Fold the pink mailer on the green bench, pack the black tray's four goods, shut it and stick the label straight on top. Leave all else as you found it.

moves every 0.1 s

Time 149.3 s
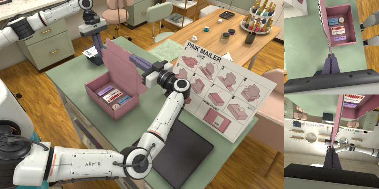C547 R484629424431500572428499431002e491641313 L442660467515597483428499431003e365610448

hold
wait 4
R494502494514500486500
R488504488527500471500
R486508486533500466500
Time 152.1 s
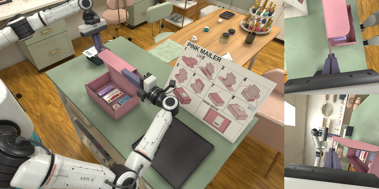C547 R475640415431500572495600495002e482657305 L442660467515597483428499430003e365610448

R504482503469500533520e513483498
R503489502481500520500e508489500
R501497500493500507500
R500500499499500501500
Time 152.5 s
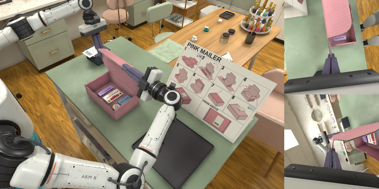C547 R476635416431500572465588467002e485653305 L442660467515597483428499431003e365610448

hold
R500499500
R502499498
R515499484
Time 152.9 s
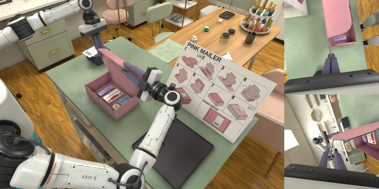C547 R477635415431500572466588467022e485653304 L442660467515597483428499431003e365610448

R528500471501500497504
R527501475503499484500
R518501487506497469504
R512501497507493459500
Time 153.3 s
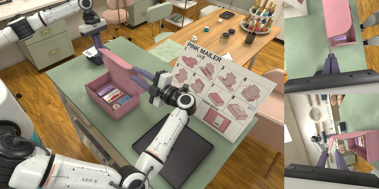C547 R487636406431513571488595471030e489647301 L442660467515597483428499431003e365610448

R510502501507489454504
R510502502508485453500
R510504501507482454503
R510507500505478455500
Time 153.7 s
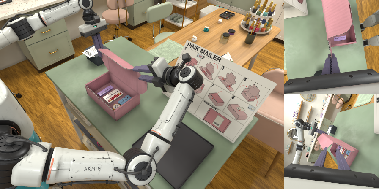C547 R491637406439551561557581488037e494634309 L442660467515597483428499431003e365610448

R510510500503474457500e505470521
R511512500501471460500
R512514499499468462500
R512516499497465464500
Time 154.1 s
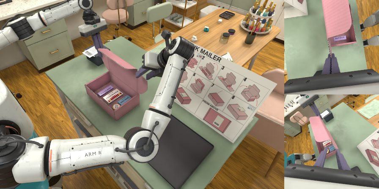C547 R496642406459582540591534525037e495622320 L442660467515597483428499431003e365610448

R512517499495464467503e498473520
R510520499494468474500e498478515
R507523500494474481500
R501529503496484489500
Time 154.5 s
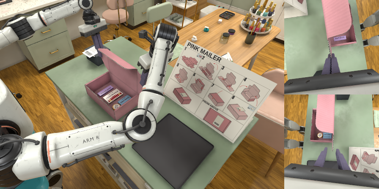C547 R501651406481597518576503565040e493614327 L442660467515597483428499431003e365610448

R496531505498494496460
R497521503
R499507501
hold
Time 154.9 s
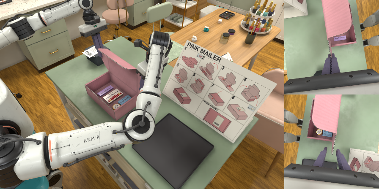C547 R500659407484598515572501569040e493618328 L442660467515597483428499431003e365610448

hold
hold
hold
hold
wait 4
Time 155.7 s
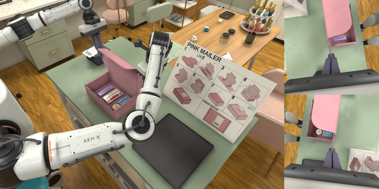C547 R500659407484597515572501569002e493618328 L442660467515597483428499431003e365610448

R493500496502513498500 L496500494502487499500e478504509
R487501492504525497500 L491500488503474497500
R482502490505531496500 L488501482503468496500
R479503492505536497500 L490503480502464495500
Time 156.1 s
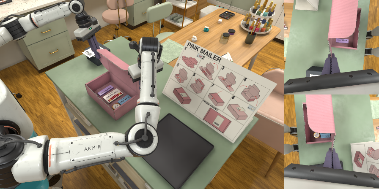C547 R495660404494597524590495544002e495622318 L439660463524597494454505412003e352614454

R478504494506540498500 L492504478502461494500
R476505496508541499500 L494504476501460493500
R476505498508541499500 L498505476500460492500e492506501
R477506501509540500500 L501506477500460491500e502506499
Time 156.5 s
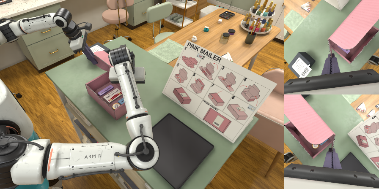C547 R486661402515593533598490483002e495627313 L436661453533593514513510401003e342618455

R478506504510540501500 L503506479499460490500e511507497
R479506507511540502500e494503523 L506506480498460490500
R482508507512535500500e497492520 L506507482499464488500
R486511503515523495500e499496507 L502511486505476485500
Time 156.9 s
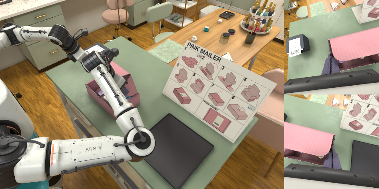C547 R477664404534588534572499431002e493629322 L438664444535588533567501425003e348622454

R489514497516512489500 L498514490510488484500
R492516494515504486500 L495515494513496484500
R495516494514499485500 L494516497515501486500
R498515494511495484500 L493515499516504490500
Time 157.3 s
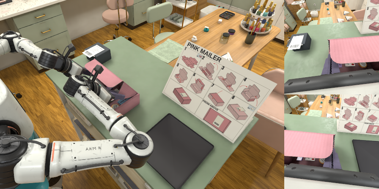C547 R473670403553569549566503425002e492635319 L437670441552569551572496431003e343631453

R499512494507494487500 L494511500513505493511
R500506497503497493500 L497505501507503497500
R500502499
hold
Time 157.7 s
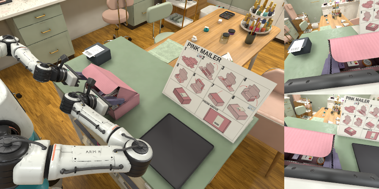C547 R473673401558558557570499429002e492638315 L435673441559558556568500427003e338634452

hold
hold
L497502496499500502500
L488505488495499505500
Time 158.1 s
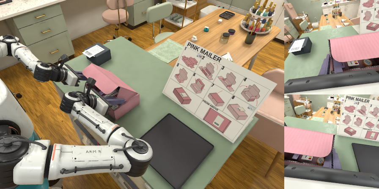C547 R473673401558559556570499428002e492638315 L434674440558560556569501427014e339634452

L479507486490499510500e498494502
L473504495485499516500e490482507
L472494507483500519506
L474479515485502518500
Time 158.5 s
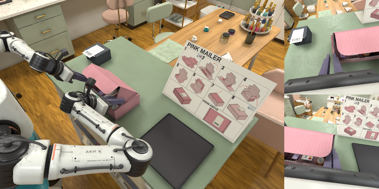C547 R473673401558559556570499428002e492637315 L424674438543580542569501428014e335628454

L480462515490504514519
L490446508495507510500
L500442500499511509526
L507450495501517511500e524465501
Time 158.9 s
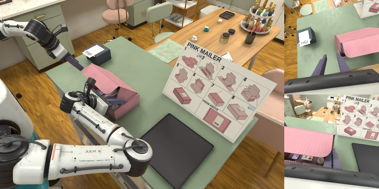C547 R473673401558559556570499428002e492637315 L419654442532590531560505420042e334614457

L512464490501524514506e526463497
L517480486501531517500e529464494
L521491483500537519506e535474491
L523497482498541519500e537479488
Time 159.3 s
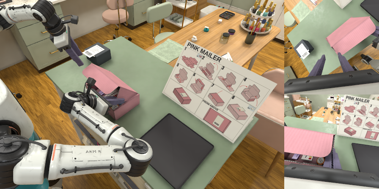C547 R473673401558559556570499428002e492638315 L426643436520596519517516403054e347600454

L524500481496542517506e536483486
L524500481495543515500e538488483
L527502478493542513500e541489479
L535506475492538510500e546494473
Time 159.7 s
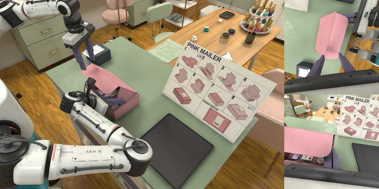C547 R473673401559559556570499428002e492638315 L437643427503600503452504412060e365594447

L536510476491530508500
L525515485490518509500
L513518495490507510503
L506519501489502511500
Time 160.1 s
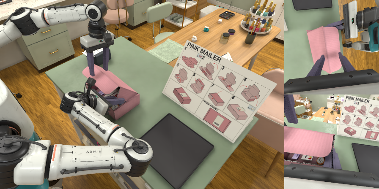C547 R473673401558559556570499428002e492638315 L448648420489599490429485431060e383597434

L503515502490500509500
L501508501495499505500
hold
hold
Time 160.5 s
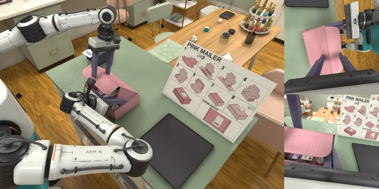C547 R473673401559558556570499428002e492638315 L449653421478595479431470434064e389600428

hold
hold
hold
R500500500500500501511
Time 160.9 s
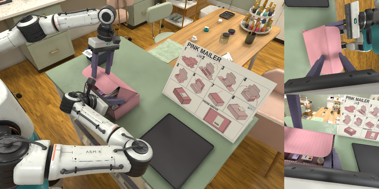C547 R473673401558558556570499428002e492638315 L449653421478595480431470434063e389600428

L500500500500500500500
hold
hold
R496502497498500502500
